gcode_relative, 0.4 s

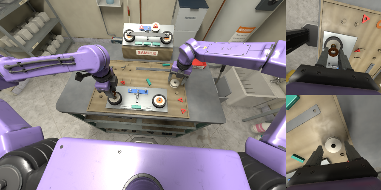R 502 -168 48, 0 0 -100, -26 -97 0, 70. L 358 174 111, 0 0 -100, 100 0 0, 33. Base. Head 4 61. Camera 115 5 545, 48 3 -88, 7 -100 0

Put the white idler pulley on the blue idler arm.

T1 G91 G1 X0.4 Y-0.5 Z-17.0
T2 G91 G1 X0.1 Y-0.1 Z-23.7 A0.0 B0.0 C0.0 S30.1
